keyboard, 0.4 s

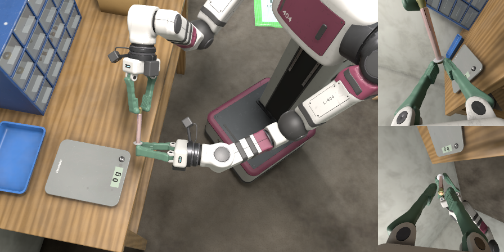R -102 757 357, -7 65 -76, 66 60 45, 20. L -100 830 268, -99 0 10, 7 77 64, 11. Camera 1722, 3 93 37, 100 -3 0

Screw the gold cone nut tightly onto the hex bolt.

R> d1 i3 q32 j38 L> x11
